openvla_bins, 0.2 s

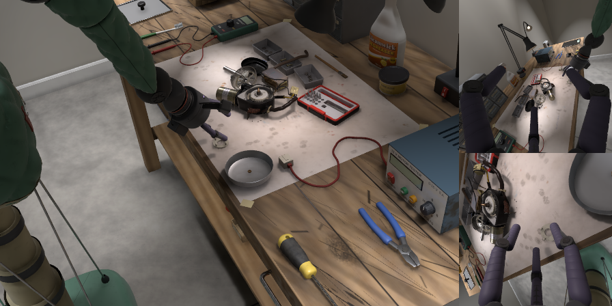R -26 -65 1329, 53 30 79, 30 80 -51, 57. L -252 -471 1371, 81 37 -45, -59 52 -62, 102. Camera 870, -11 -75 -65

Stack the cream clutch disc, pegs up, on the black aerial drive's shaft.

129 133 133 128 128 128 142 128 128 128 128 128 128 255
